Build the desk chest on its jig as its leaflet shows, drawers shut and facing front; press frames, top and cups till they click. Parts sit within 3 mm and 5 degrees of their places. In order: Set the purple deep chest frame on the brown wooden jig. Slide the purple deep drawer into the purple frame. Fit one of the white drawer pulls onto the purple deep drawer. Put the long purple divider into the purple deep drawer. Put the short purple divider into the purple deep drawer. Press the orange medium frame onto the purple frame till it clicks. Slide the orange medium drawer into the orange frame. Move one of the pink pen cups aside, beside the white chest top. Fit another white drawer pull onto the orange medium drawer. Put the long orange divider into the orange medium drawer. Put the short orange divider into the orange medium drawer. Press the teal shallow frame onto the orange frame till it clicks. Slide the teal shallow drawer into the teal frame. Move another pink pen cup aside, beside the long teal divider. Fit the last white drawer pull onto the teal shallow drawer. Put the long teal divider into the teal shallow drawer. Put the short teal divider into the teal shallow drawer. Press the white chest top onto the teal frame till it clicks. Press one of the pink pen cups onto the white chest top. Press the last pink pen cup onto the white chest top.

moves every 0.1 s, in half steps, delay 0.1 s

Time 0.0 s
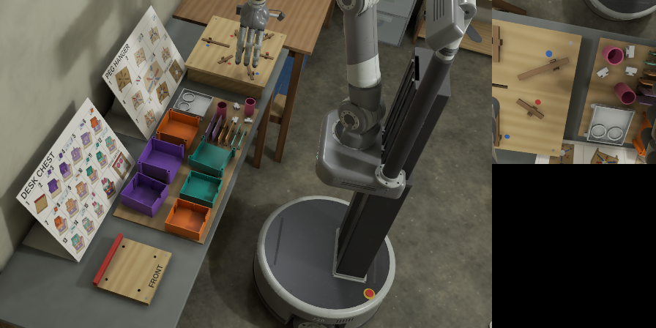C551 R533842667500600500484500401152t500408676i530590678m500590678r470590678e598736601

hold
B500500502
B500500507
B500500515
B500500522
B500500529
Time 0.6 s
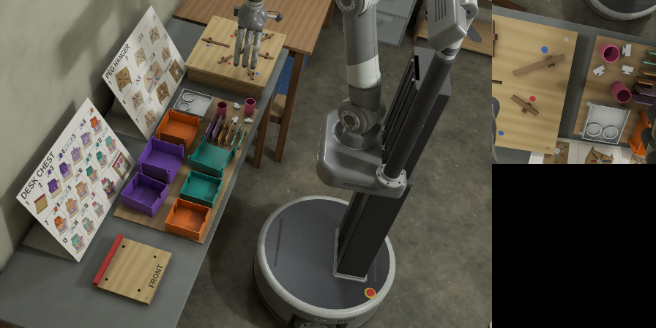C551 R529842662500600500488500401152t500408676i530590678m500590678r470590678e597736600

R499500497 B500500535
B500500542
B500500548
B500500553
B500500559
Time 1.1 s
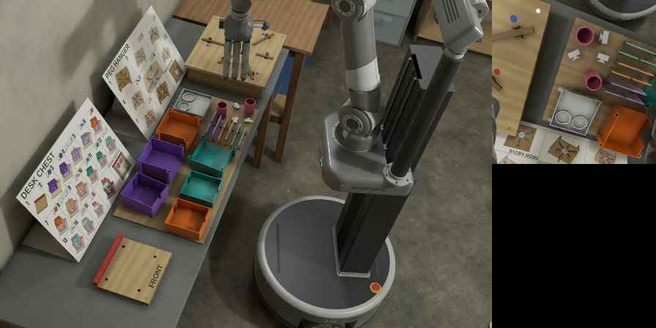C551 R516842643500600500505500400152t500408676i530590678m500590678r470590678e593736593

B500500564
B500500568
B500500571
R498500499 B500500575
B500500578
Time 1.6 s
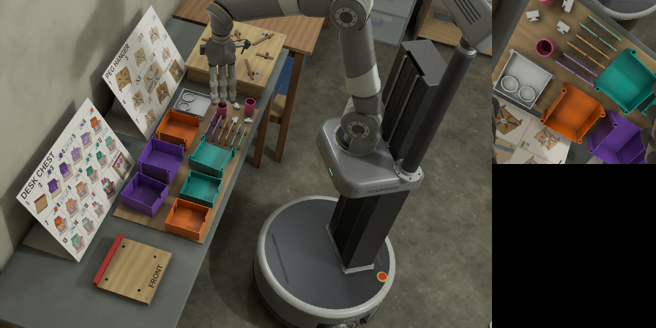C551 R503842609500600500531500405152t500408676i530590678m500590678r470590678e590736581

R501500498 B500500580
B500500580
B500500581
B500500582
B500500582
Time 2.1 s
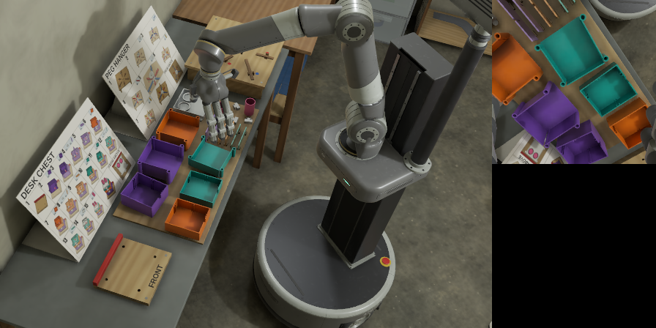C551 R499842566500600500559500419152t500408676i530590678m500590678r470590678e591736567

B500500580
B500500578
B500500576
B500500573
B500500570
